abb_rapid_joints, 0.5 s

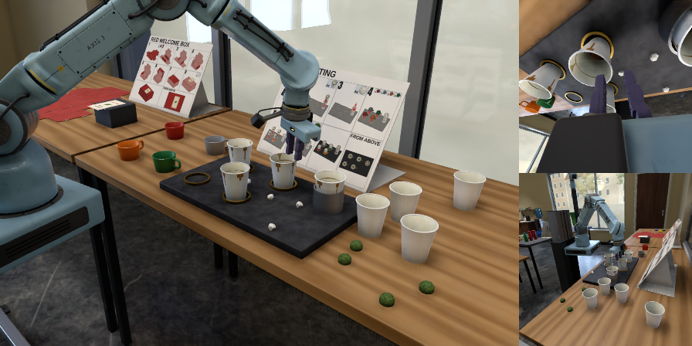R joints 45 50 4 78 -12 63 -39, 520 -394 109, 6 12 -99, -40 -91 -13, 24. Torso joints 528. Base. Camera -364 -899 505, 76 51 -41, 56 -83 -1
MoveAbsJ [45.0,49.9,3.7,78.5,-11.9,63.2,-38.7], vmax, fine, tool0;
g_MoveTo 24.0;
Set_torso [528.0];
Set_base [0.0,0.0,0.0];

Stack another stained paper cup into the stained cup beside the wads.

MoveAbsJ [45.1,52.7,3.8,79.0,-10.7,59.3,-37.9], vmax, fine, tool0;
g_MoveTo 1.2;
